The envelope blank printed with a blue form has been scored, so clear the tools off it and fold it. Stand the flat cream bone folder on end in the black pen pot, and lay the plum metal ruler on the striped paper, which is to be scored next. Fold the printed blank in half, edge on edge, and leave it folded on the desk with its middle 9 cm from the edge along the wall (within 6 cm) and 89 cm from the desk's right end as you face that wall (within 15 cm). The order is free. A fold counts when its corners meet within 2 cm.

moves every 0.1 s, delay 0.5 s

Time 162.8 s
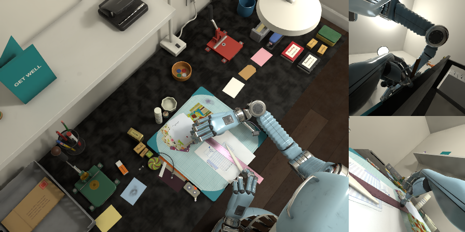C567 R525793352446584491425447459044t516559627i525619627m506619627r489620622l472623606e624793323 L565801313499546589461582458022t516430629i525391627m507391627r491437571l479439562e532791188

hold
hold
hold
hold
hold
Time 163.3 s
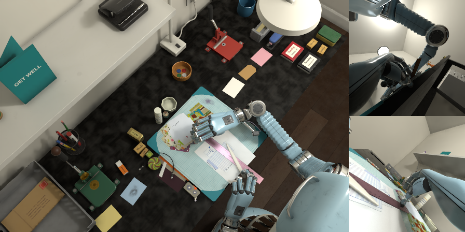C567 R525793352446584491425447459044t516559627i525619627m506619627r489620622l472623606e624793323 L565801313499546589461582458021t516430629i525392627m507391627r491437571l479439562e533791188

hold
hold
hold
hold
hold
Rt500497500
hold
hold
hold
hold
hold
hold
hold
hold
hold
hold
hold
Rt500498500
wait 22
Lt500489497i500505500m500505500
Lt500486496
Li500500499m500505500
Li500499499m500505500
Lt500502501i500501500m500501500
Lt500498499i500504500m500503499r500500498l501500498
Rt501498500 Lt501494497i499507499m500505498r500501496l501500496
Lt501491497i499507499m499506498
Lr500500496l501500497
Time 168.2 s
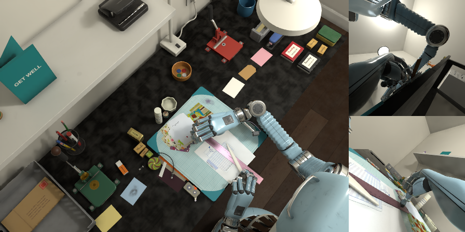C567 R525793352446584491425447459044t516559627i525619627m506619627r489620622l472623606e624793323 L565801313499545589462582458006t516417625i526394627m507395627r491437571l479439562e533791188

Lr500500496l501500497
Lr499500496l501500497
Lr499500496l500500497
Lr499500496l500500497
